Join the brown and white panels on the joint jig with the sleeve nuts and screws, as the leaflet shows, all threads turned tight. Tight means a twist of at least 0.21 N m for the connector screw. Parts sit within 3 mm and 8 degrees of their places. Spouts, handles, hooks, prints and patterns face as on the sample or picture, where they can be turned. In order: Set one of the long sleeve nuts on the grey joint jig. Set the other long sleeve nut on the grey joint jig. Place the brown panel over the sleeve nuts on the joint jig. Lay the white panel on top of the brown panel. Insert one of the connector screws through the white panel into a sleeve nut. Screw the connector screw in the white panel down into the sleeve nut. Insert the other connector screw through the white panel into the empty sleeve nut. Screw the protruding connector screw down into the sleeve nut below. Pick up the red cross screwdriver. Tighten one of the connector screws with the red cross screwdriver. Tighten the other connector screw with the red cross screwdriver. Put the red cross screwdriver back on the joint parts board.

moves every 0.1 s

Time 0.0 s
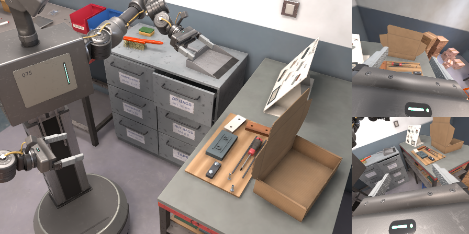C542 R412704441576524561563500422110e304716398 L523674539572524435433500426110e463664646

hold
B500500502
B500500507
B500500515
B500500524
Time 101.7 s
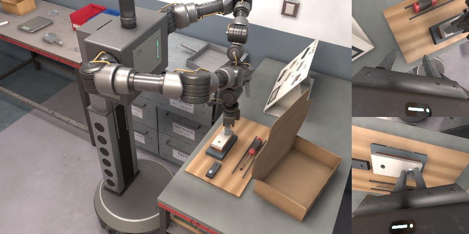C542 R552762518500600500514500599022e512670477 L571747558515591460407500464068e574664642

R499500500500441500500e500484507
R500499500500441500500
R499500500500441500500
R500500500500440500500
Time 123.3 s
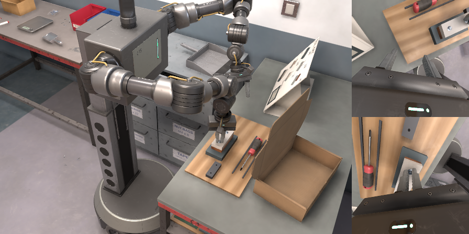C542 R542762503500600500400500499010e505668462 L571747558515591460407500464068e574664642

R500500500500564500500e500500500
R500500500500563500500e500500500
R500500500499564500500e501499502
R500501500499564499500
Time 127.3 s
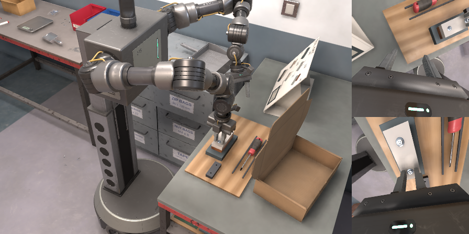C542 R542762503500600500580500441022e506654470 L571747558515591460407500464068e574664642

R500500500500437500500e499502497
R500499500500437500500
R500500500500437500500
R500499500500436500500
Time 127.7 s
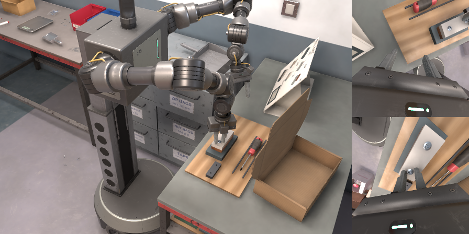C542 R542762503500600500596500529022e506653471 L571747558515591460407500464068e574664642

R500500500500439500500
R499500500500444500500
R500500500500450500500e501482522
R499500500500467500500e501481524
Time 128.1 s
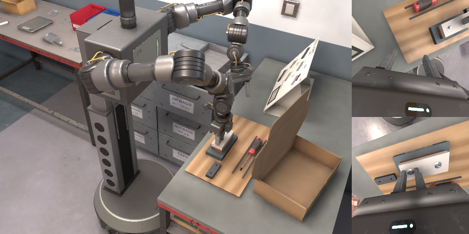C542 R542762503500600500551500586022e506648475 L571747558515591460407500464068e574664642

R500499500500484500500
hold
R500500499500500500486
hold
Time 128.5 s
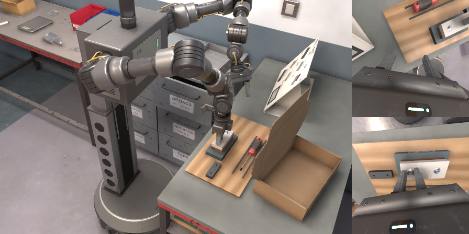C542 R542762503500600500538500592017e506645480 L571747558515591460407500464068e574664642

hold
hold
hold
hold
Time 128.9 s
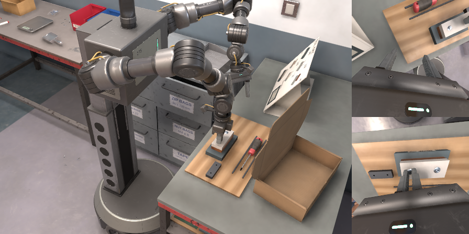C542 R542762503500600500538500592009e506645480 L571747558515591460407500464068e574664642

R499501500500523501500e501512488
R499501500500546501500
R500501500500562500500e499525472
R500501499500564500500
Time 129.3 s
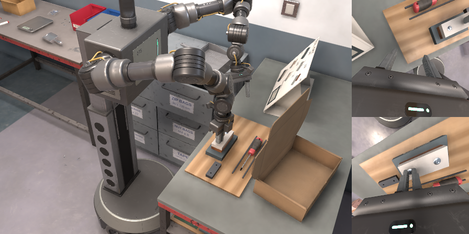C542 R542762503500600500576500565009e506650474 L571747558515591460407500464068e574664642

R500501499500564500500
R500501499500564500500
R500500500500565500500
R500500500500564500500
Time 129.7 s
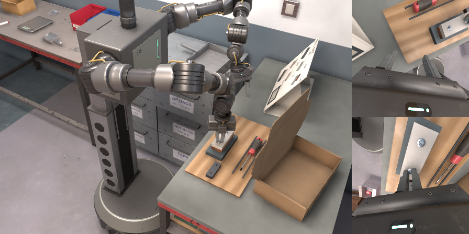C542 R542762503500600500599500488009e505657468 L571747558515591460407500464068e574664642

R500500500500564500500
R500500500500564500500
R500500500500564500500
R500500500500564499500e499512493
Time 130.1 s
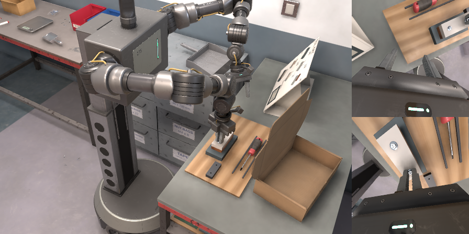C542 R542762503499600500558500418009e505663464 L571747558515591460407500464068e574664642

R500500500500563499500e500508497
R500500500500563500500
R500500500500564500500
R500500500500564500500e500513496
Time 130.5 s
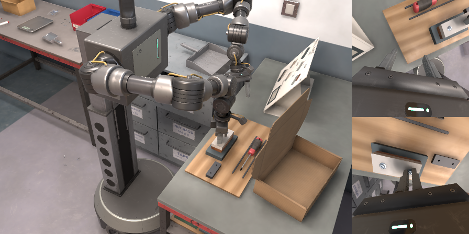C542 R542762503500600500479500402009e505667462 L571747558515591460407500464068e574664642

R500500500500563500500e500504499
R500500499500564500500e500500500
R500500500500564500500
R500500500499563500500e500501499
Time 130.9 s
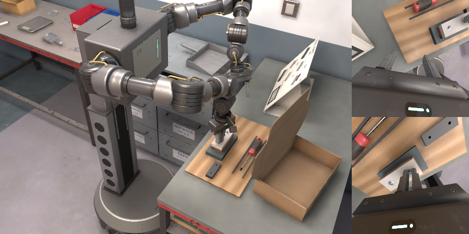C542 R542762503500600500414500449009e505668462 L571747558515591460407500464068e574664642

R500500500499564499500e500496501
R500500500500563499500
R500500500500564500500e500497501
R500500499500564500500
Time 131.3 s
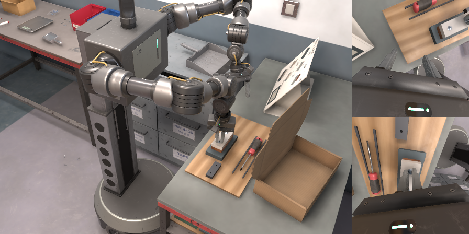C542 R542762503500600500405500530009e505668462 L571747558515591460407500464068e574664642

R500500499500564500500e500496501
R500500500500564499500e499500498
R500500499500563500500
R500500500500564500500e500503499
